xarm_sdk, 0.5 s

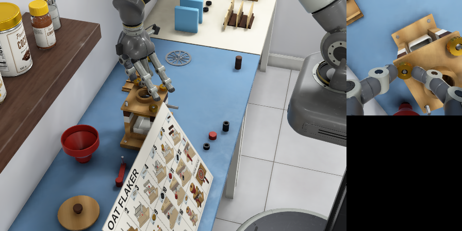R 649 29 172, -2 1 -100, -91 41 2, 19, tips 0 -22 175, 30 123 158, 0 21 177, -30 125 156. Base. Camera 89 1090 1098, 28 -68 -67, -93 -38 -1
arm.set_servo_cartesian([648.6, 28.8, 171.5, 179.0, 0.1, -114.2])
arm.set_gripper_position(105)
arm.move_thumb(0.0, -21.6, 175.1)
arm.move_index(30.3, 123.1, 158.4)
arm.move_middle(0.0, 20.5, 177.4)
arm.move_ring(-30.3, 124.9, 156.5)
base.move(0.0, 0.0, 0.0)

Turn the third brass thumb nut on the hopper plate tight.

arm.set_servo_cartesian([649.1, 28.5, 172.5, 179.8, 0.0, -177.2])
arm.set_gripper_position(22)
arm.move_thumb(0.0, 0.3, 165.7)
arm.move_index(30.3, 127.3, 154.2)
arm.move_middle(0.0, -15.4, 159.9)
arm.move_ring(-30.3, 124.8, 156.6)
